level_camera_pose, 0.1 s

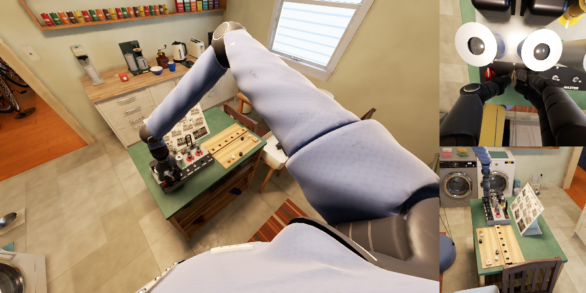R -273 775 430, 0 100 1, 75 0 66, 5, tips 0 -14 176, 15 13 178, -15 14 178. Base. Head -17 49. Camera 1715, 1 76 65, 100 -1 0
R432694358500600501575500566005t500500500i500500500m500500500 B500500500 E500500

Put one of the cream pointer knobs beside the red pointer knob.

R432695358500600501575500566000t500522489i500481491m500482492
